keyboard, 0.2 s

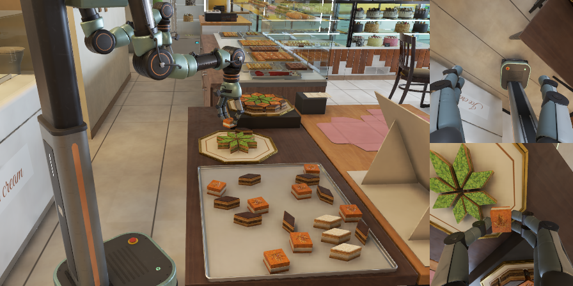R 61 473 1286, -1 100 0, -72 0 70, 30, tips 0 -24 146, 12 23 146, -12 23 146. L -225 344 1656, 0 100 0, 63 0 -78, 126, tips 0 75 145, 12 -74 147, -12 -74 147. Base. Camera 546, 0 41 91, 100 -1 0

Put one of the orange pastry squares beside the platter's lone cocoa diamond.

R> w1 q1 x15
